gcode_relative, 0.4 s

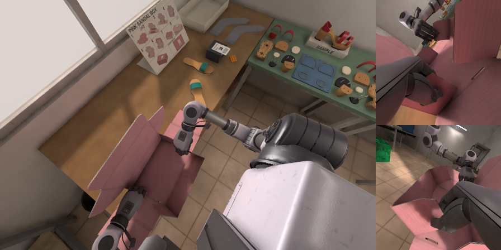R 265 -146 906, -19 16 -97, -6 98 18, 2, tips 15 35 125, 21 52 125, 5 53 125, -11 54 123, -29 53 110. L 338 137 866, 26 -22 -94, -2 97 -23, 0, tips 13 -45 123, 21 -58 126, 5 -55 127, -11 -54 122, -30 -55 109. Base. Camera 191 -46 1590, 20 -30 -93, -83 -56 0

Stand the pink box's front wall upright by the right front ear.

T1 G91 G1 X4.9 Y0.4 Z-1.7 A0.5 B1.0 C0.2 S0.3
T1 M100 (thumb) 3.9 28.8 -16.6
T1 M100 (index) -1.4 -17.1 -8.2
T1 M100 (middle) 0.0 -10.2 -5.0
T1 M100 (ring) 1.1 -6.9 -1.9
T2 G91 G1 X2.8 Y0.0 Z0.2
